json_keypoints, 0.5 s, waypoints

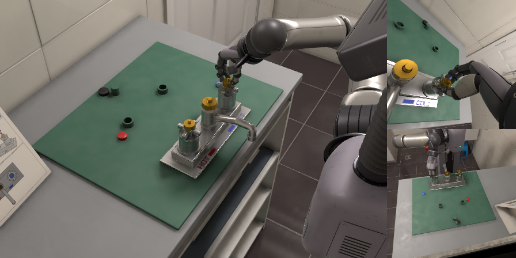R 381 -280 121, 0 0 -100, 81 -59 0, 17, tips 12 25 104, 21 55 105, 4 54 104, -8 34 50. Camera 148 544 815, 26 -66 -71, -93 -37 1
{"arm": {"points": [380.6, -280.2, 241.5, 366.3, -268.9, 121.4, 395.9, -290.5, 121.5], "thumb": [12.2, 25.0, 104.0], "index": [20.7, 54.9, 104.9], "middle": [4.0, 53.7, 104.4], "ring": [-8.2, 33.9, 50.5]}}

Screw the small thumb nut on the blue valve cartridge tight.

{"arm": {"points": [380.7, -279.5, 241.7, 376.5, -270.7, 121.6, 385.4, -289.2, 121.7], "thumb": [16.5, 53.4, 91.7], "index": [18.1, 41.1, 100.1], "middle": [4.6, 40.8, 98.9], "ring": [-8.2, 34.9, 47.9]}}
